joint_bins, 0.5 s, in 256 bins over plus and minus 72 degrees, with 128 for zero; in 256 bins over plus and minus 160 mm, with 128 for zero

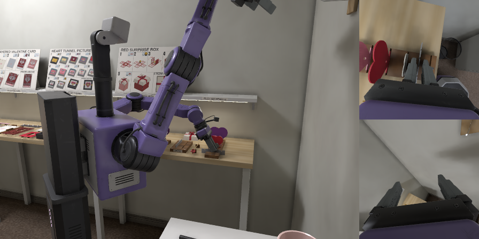R joints 156 14 72 25 68 104 -1, 547 -277 673, 89 -11 -44, -25 -93 -27, 94. L joints 103 29 72 85 86 58 -14, 620 35 37, 31 -39 -87, -78 -62 0, 18. Torso joints 561. Base. Camera -241 -913 496, 55 80 -23, 83 -56 0

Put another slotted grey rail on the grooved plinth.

128 128 128 128 128 128 128 255 130 128 129 128 129 130 127 0 128 128 128 128
